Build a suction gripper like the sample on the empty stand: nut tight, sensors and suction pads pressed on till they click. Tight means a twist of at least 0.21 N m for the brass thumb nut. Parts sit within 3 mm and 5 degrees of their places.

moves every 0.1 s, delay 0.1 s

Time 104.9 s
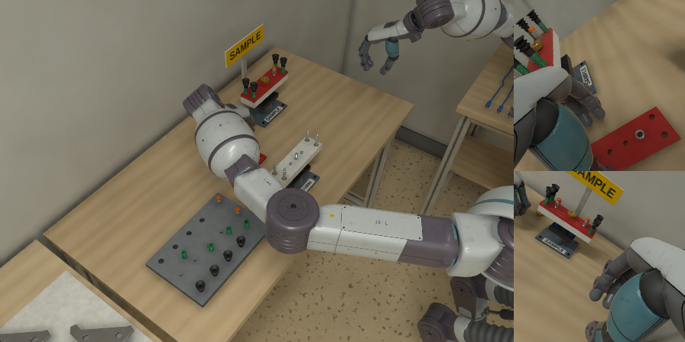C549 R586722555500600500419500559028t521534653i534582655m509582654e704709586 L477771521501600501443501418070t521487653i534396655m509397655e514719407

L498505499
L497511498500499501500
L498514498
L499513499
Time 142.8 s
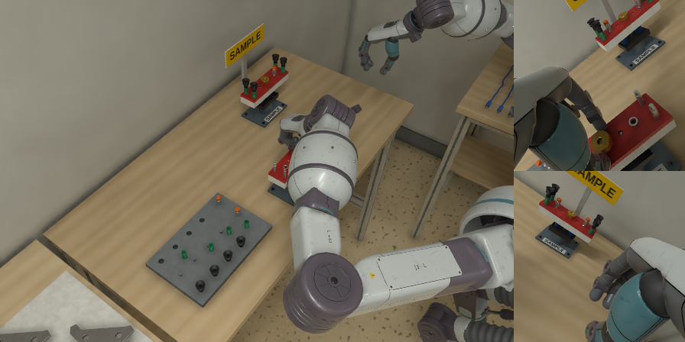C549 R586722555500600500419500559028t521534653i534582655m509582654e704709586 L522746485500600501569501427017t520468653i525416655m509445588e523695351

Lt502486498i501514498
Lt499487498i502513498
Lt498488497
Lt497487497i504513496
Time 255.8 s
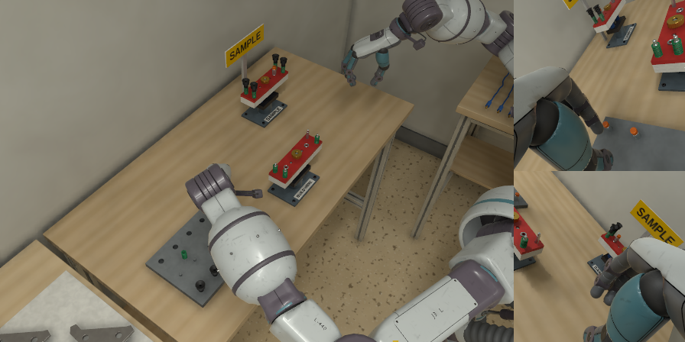C549 R574722539500600500402500519040t522527653i534588655m509589654e691715586 L468750438500600507513507401012t522465653i523419655m508446593e536714322

L462516466
L462517466499498501500
L463519468
L467520472e497503503
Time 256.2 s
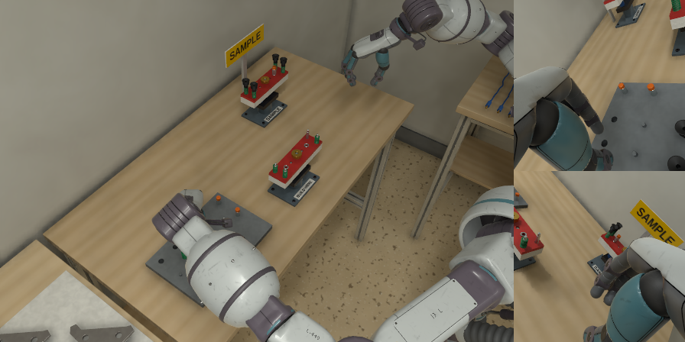C549 R574722539500600500402500519040t522527653i534588655m509589654e691715586 L452758423499600506515506401012t522465653i523419655m508446593e536715322

L479522482e497505502
L490522492
L497513498
hold
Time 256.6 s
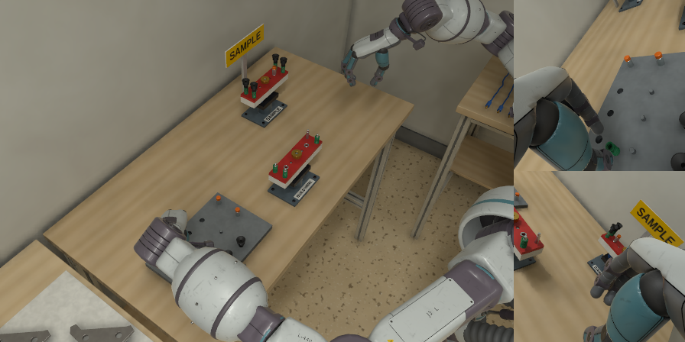C549 R573722539500600500402500519040t522527653i534588655m509589654e691715586 L446766417499600506515506401012t521465653i523419655m508446593e535717323

L501500501
hold
hold
hold
L501507501
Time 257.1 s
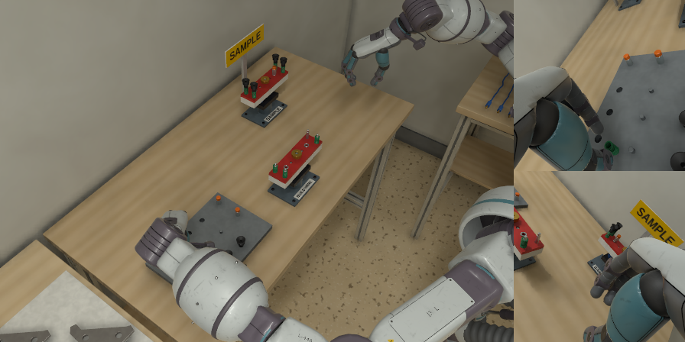C549 R574722539500600500402500519040t522527653i534588655m509589654e691715586 L446766418499600506515506401012t521465653i523419655m508446593e535717323

L502514501500499499500
L501516501
L500513501
L500507500
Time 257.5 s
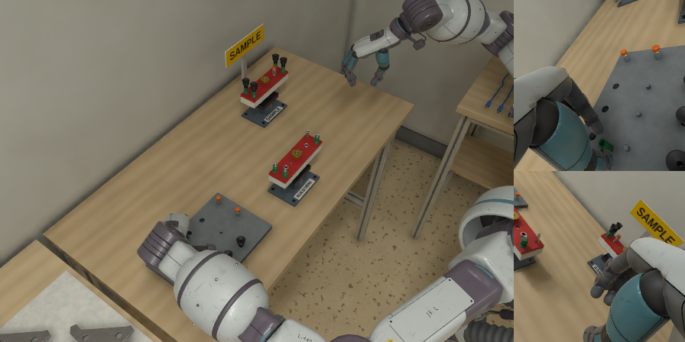C549 R574722539500600500402500519040t522527653i534588655m509589654e691715586 L446771418500600505516505401012t521465653i523419655m508446593e535718323

hold
hold
hold
Lt500498500i500504499
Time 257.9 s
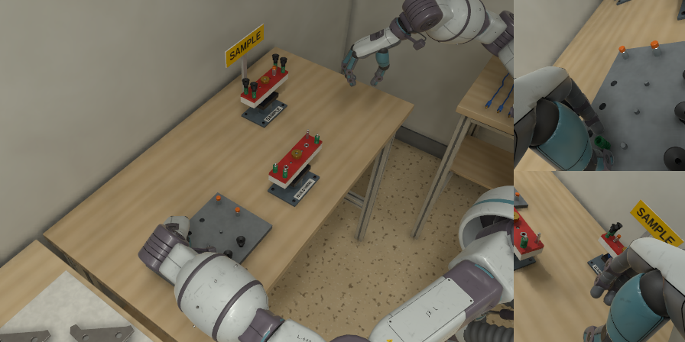C549 R574722539500600500402500519040t522527653i534588655m509589654e691715586 L446773418499600505516506401012t521465653i523419655m508446593e535718323

Lt500495500i501507499
hold
Lt500496500
Lt500496500i500503500
Lt500496500i500503501
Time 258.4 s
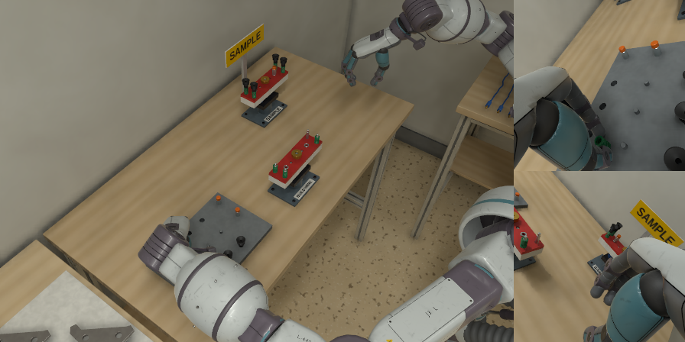C549 R574722539500600500402500519040t522527653i534588655m509589654e691715586 L446773418499600505516506401004t522460653i524425654m508446593e535718323

Lt500496500
Lt500499499i500501499
Lt500496499i501504498m500500497
Lt500496498m501501496
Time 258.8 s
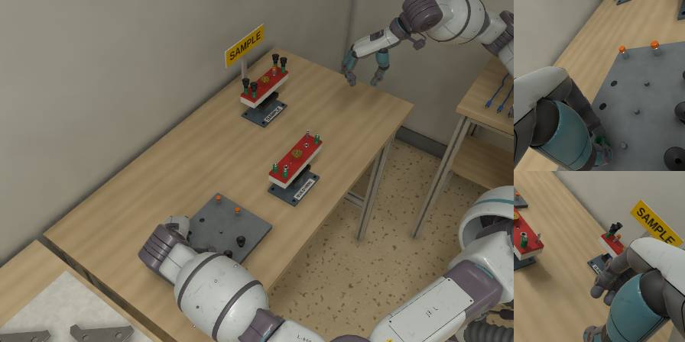C549 R574722539500600500402500519040t522527653i534588655m509589654e691715586 L446772418499600506516506401002t522458653i524426655m508446593e535718323

Lt500494499i500505499
Li500505499m500500496
Lt501495499m500500496
Lm500500496
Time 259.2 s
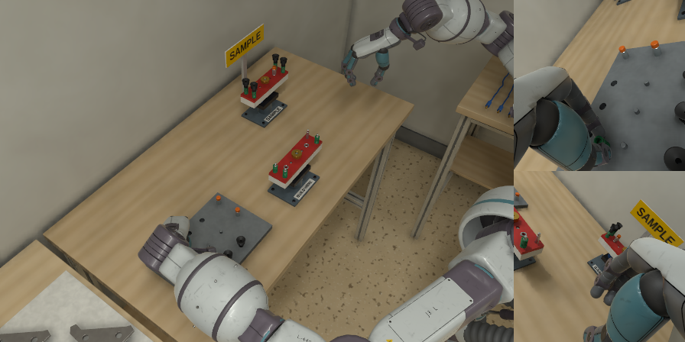C549 R574722539500600500402500519040t522527653i534588655m509589654e691715586 L446773418499600505516506401000t521457653i524427655m509446588e535718323

Lm500500496
L500499500
L500493500
L501486502m500499498
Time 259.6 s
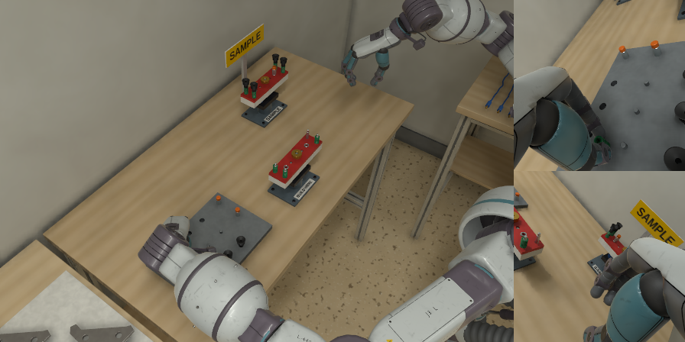C549 R574722539500600500402500519040t522527653i534588655m509589654e691715586 L446772418499600505516505401000t521457653i524427655m509446583e535718322

L506480510500502500500
L513477520500505500500
L519479533500507500500
L524482542500509500500
